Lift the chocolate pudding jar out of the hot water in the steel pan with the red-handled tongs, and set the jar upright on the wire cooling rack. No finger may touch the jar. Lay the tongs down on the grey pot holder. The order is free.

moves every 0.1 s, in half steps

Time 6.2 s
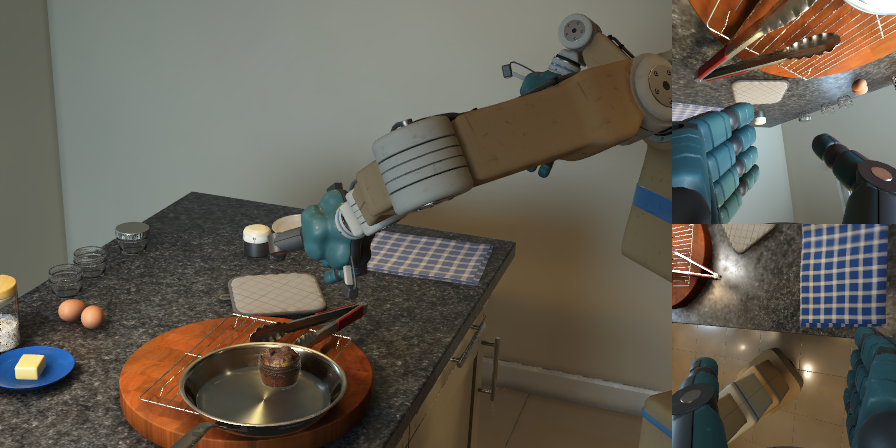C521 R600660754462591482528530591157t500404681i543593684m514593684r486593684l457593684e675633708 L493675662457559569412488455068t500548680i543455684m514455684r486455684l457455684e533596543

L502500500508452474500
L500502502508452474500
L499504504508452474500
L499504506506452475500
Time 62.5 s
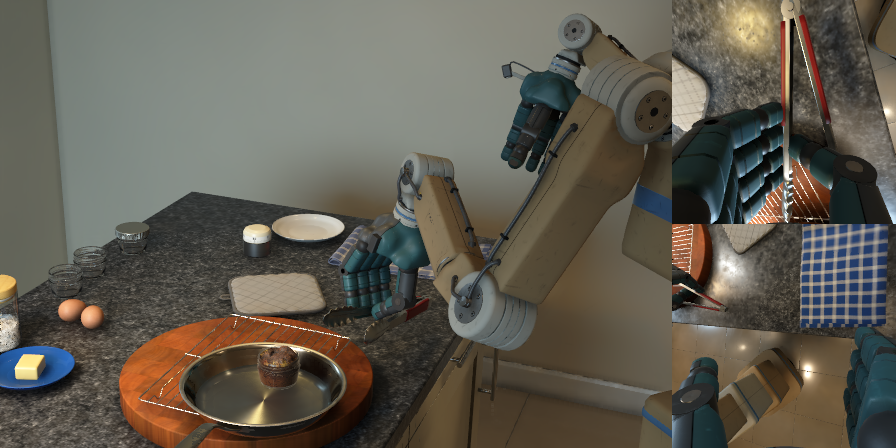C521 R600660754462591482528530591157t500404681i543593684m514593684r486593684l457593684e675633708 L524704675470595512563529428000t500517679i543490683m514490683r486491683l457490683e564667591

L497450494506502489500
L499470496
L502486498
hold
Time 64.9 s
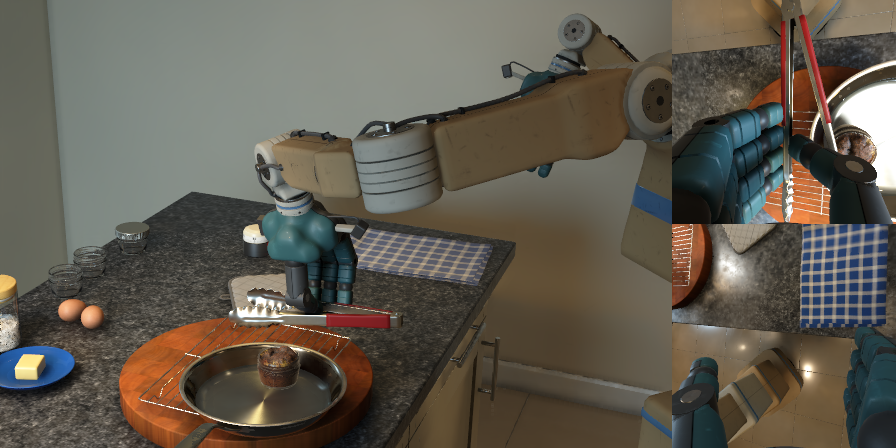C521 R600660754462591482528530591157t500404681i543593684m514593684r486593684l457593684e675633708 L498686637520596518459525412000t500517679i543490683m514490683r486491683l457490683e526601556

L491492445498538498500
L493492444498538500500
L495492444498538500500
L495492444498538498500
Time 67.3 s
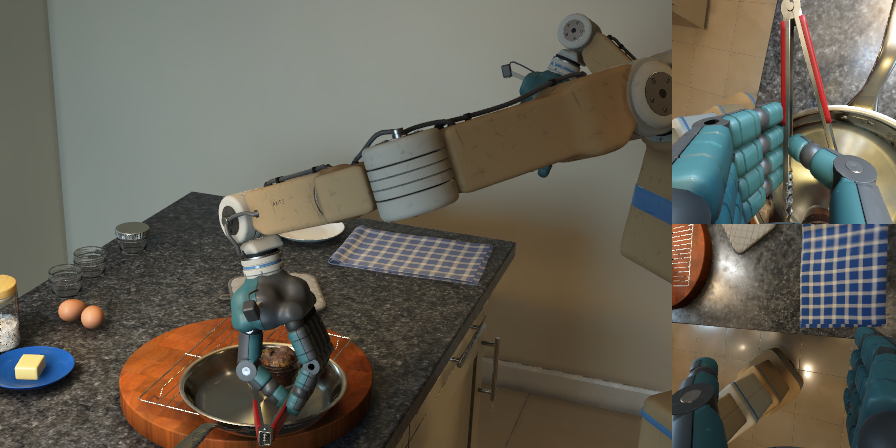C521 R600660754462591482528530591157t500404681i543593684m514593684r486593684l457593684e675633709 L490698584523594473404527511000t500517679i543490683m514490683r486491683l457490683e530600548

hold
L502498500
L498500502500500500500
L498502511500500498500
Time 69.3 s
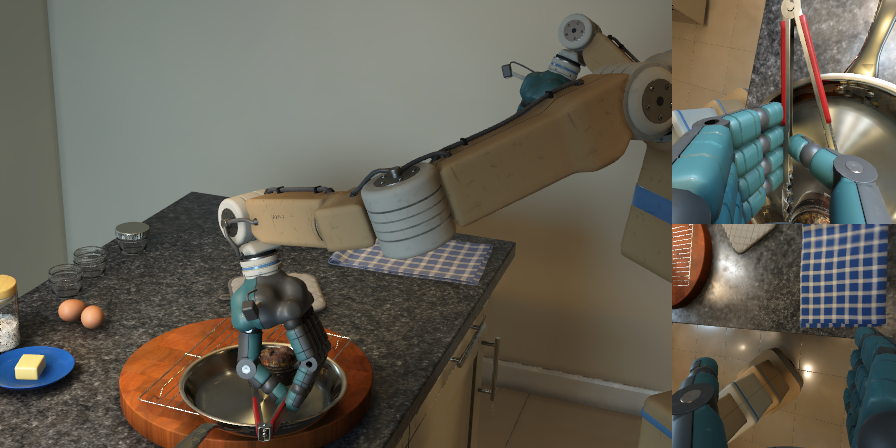C521 R600660754462591482528530591157t500404681i543593684m514593684r486593684l457593684e675633708 L490702594524593473405528511000t500517679i543491683m514491683r486491683l457491683e530614554

hold
hold
hold
hold
L506498497
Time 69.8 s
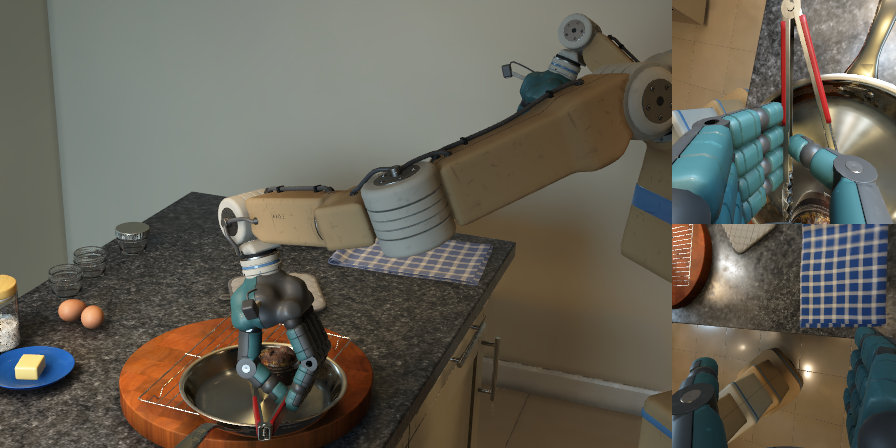C521 R600660754462591482528530591157t500404681i543593684m514593684r486593684l457593684e675633708 L490702593524593473405528511000t500517679i543491683m514491683r486491683l457491683e530614554

L506500497
L504500497
L502498500
L504498499
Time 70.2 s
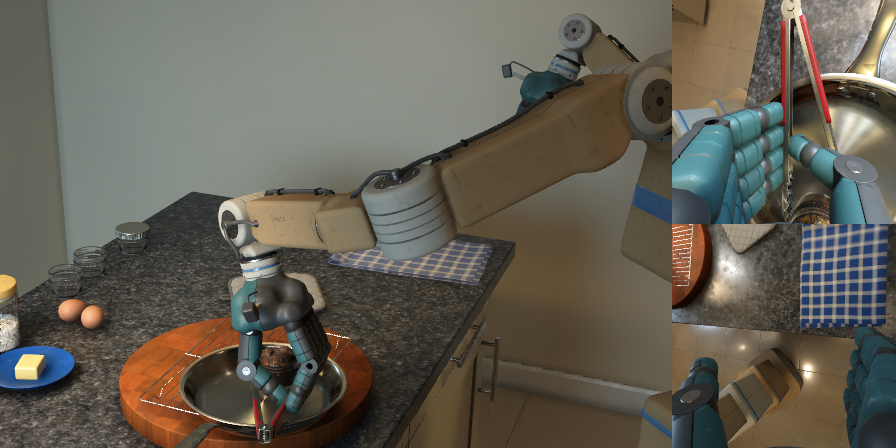C521 R600660754462591482528530591157t500404681i543593684m514593684r486593684l457593684e675633708 L490703594524593473405528511000t500517679i543491683m514491683r486491683l457491683e530615555

L504498497
L504498497
L504498497
L504498499
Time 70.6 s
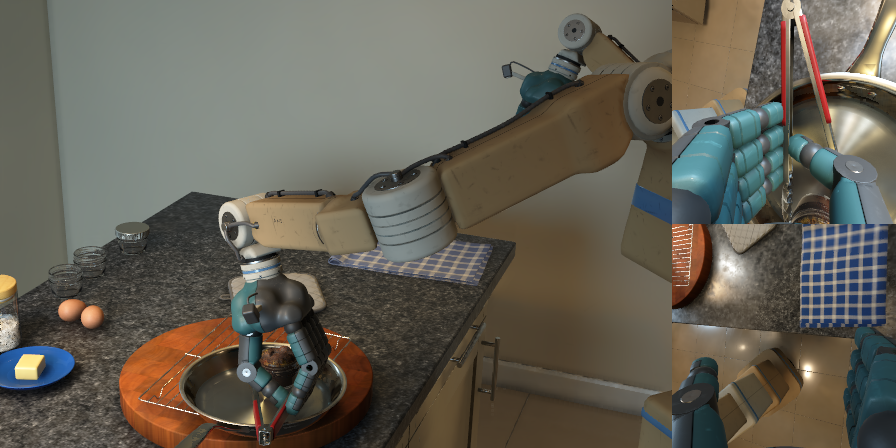C521 R600660754462591482528530591157t500404681i543593684m514593684r486593684l457593684e675633708 L490703593524593473405528511000t500517679i543491683m514491683r486491683l457491683e530615555

L504500497
L504494497
hold
hold
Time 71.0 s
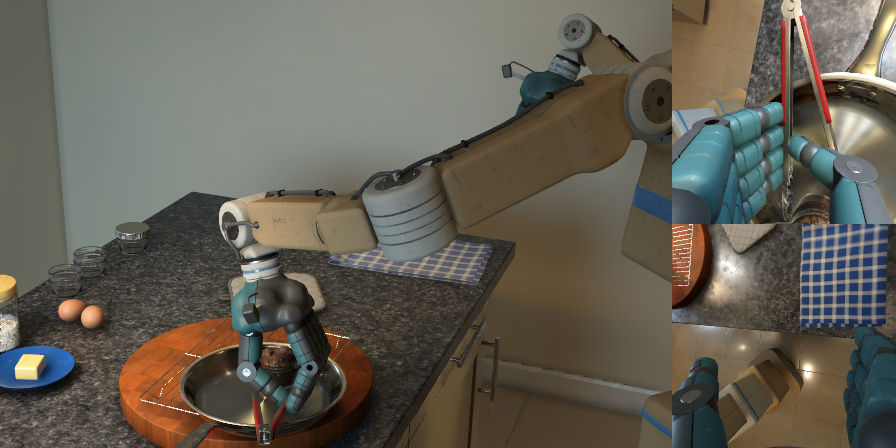C521 R600660754462591482528530591157t500404681i543593684m514593684r486593684l457593684e675633708 L490703593524593473405528511000t500517679i543491683m514491683r486491683l457491683e530615555

hold
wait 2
Lt500505499i500494499m500494499r500494499l500494499
Lt500513499
Lt500511498i500494499m500494499r500494499l500494499
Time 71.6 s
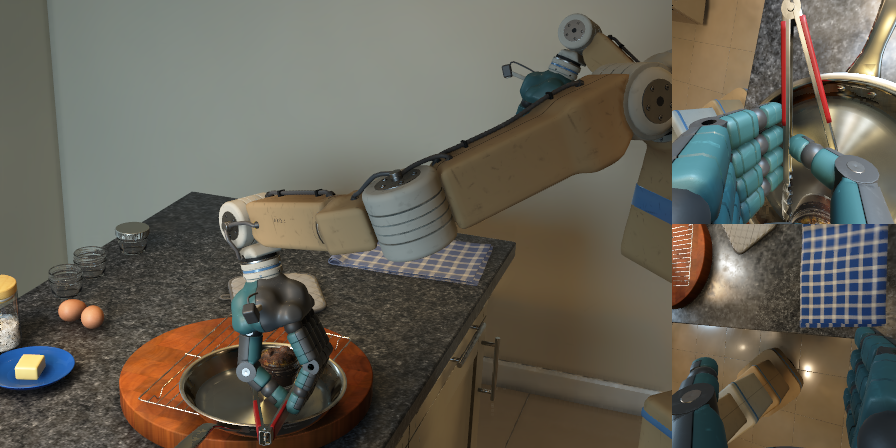C521 R600660754462591482528530591157t500404681i543593684m514593684r486593684l457593684e675633708 L490703593524593473405527511006t500519678i543488682m514488682r486488682l457488682e530615554

L504498497t500511498i500492500m500492500r500493500l500492500
Lt500513499i500493501m500493501r500493501l500493501
Lt500511501i500496501m500496501r500496501l500496501
Lt500508504
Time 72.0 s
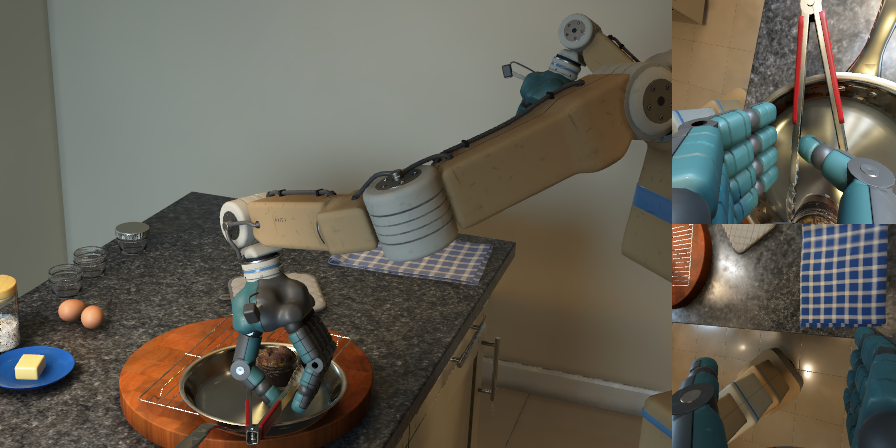C521 R600660754462591482528530591157t500404681i543593684m514593684r486593684l457593684e675633708 L490703593523593473404527511023t500529677i543481682m514481682r486481682l457481682e531615554

Lt500500505
L502496498500500498500
hold
hold
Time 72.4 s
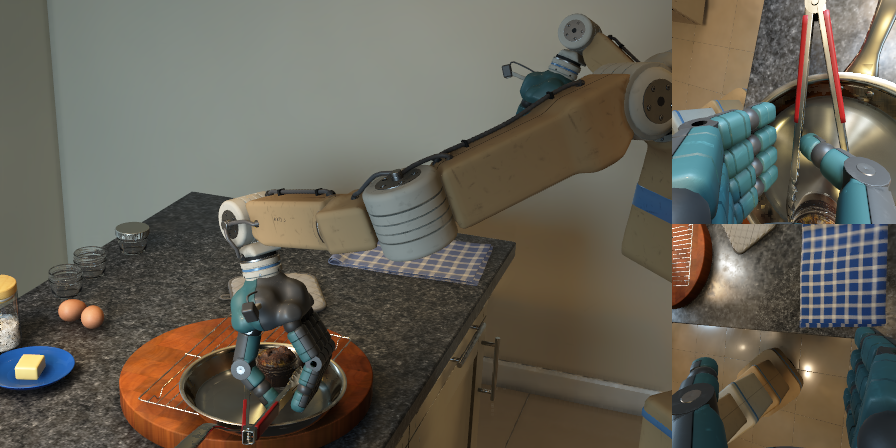C521 R600660754462591482528530591157t500404681i543593684m514593684r486593684l457593684e675633708 L489703594524593473405527512026t500531681i543480683m514480683r486480683l457480683e530615555

hold
L504496497
L502494500
L498490500
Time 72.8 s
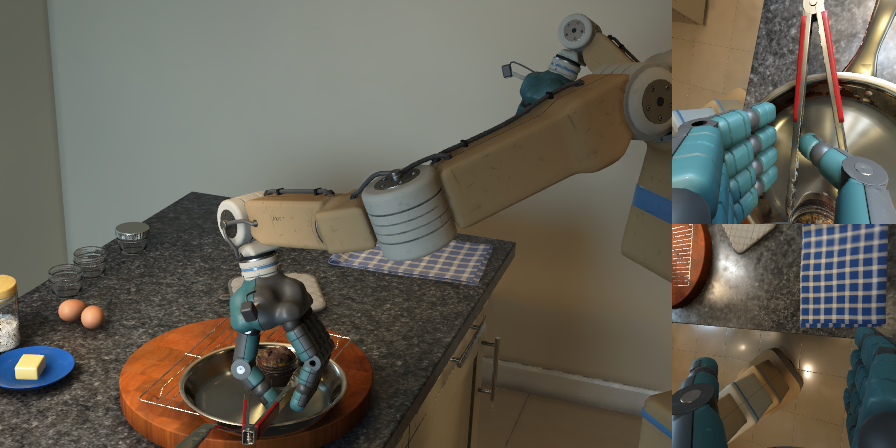C521 R600660754462591482528530591157t500404681i543593684m514593684r486593684l457593684e675633708 L489703594524593473405528511025t500531682i543480683m514480683r486480683l457480683e530615555

L494488503500500500500t500501501
L492482503501500504500t500501502
L496478503501500508500
L498472502502500514500t500501502
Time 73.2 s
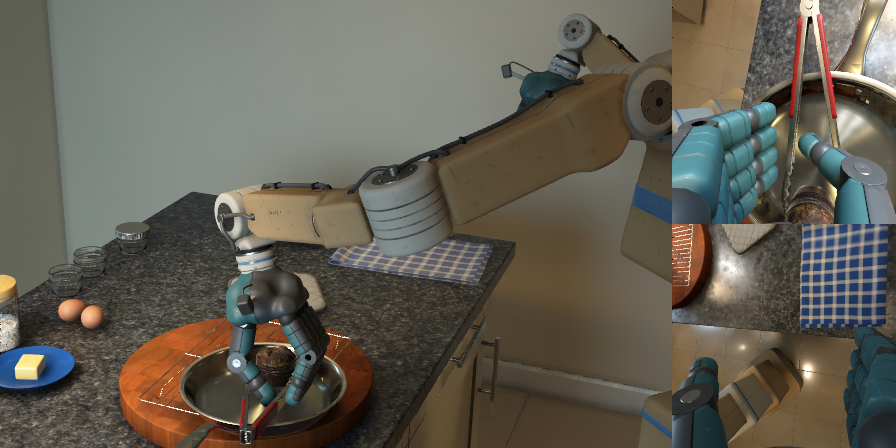C521 R600660754462591482528530591157t500404681i543593684m514593684r486593684l457593684e675633708 L487700595522594473404525512026t500532683i543480683m514480683r486480683l457480683e529613555

L500470502505500515500i500499501m500499501r500499501l500499501
L502472502505500515500
L502478502504500513500
L502486502504500510500i500499500m500499500r500499500l500499500
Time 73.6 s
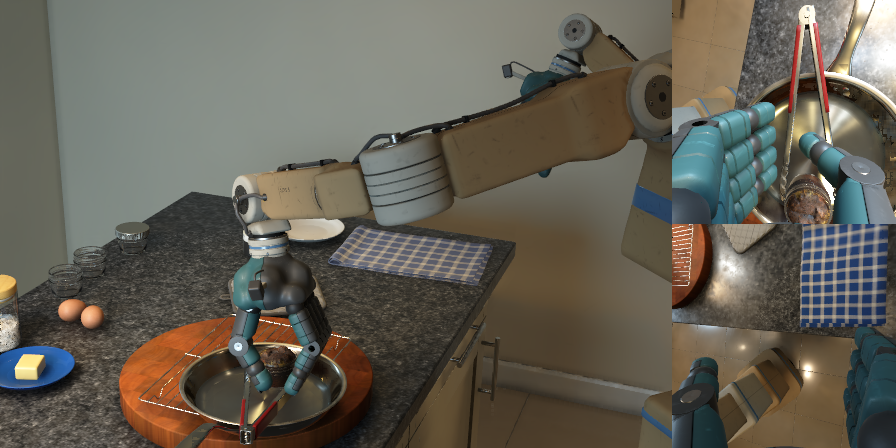C521 R600660754462591482528530591157t500404681i543593684m514593684r486593684l457593684e675633708 L486696596511596476402514512028t500532684i543479684m514479684r486479684l457479684e529602551

hold
L504496497500500500500
hold
hold
